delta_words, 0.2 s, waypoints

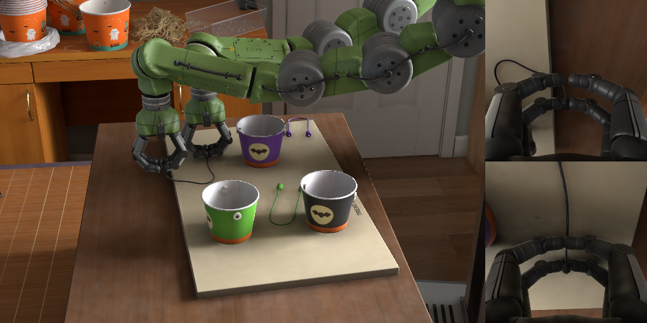R -97 909 1667, 1 100 -5, -99 0 -15, 0, tips 18 -8 127, 18 4 126, -18 11 129, -18 -12 129. L -192 874 1547, 0 100 -5, -99 -1 -17, 3, tips 19 9 130, 18 -9 131, -18 -12 131, -18 11 131. Base. Camera 924, -1 49 87, 100 1 0

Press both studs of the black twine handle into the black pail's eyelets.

R up 9 near 1 open 8t500496503i500508504m500501501r500500502 L right 0 close 1t500500500i500500500m500514492r500486492 B500500500
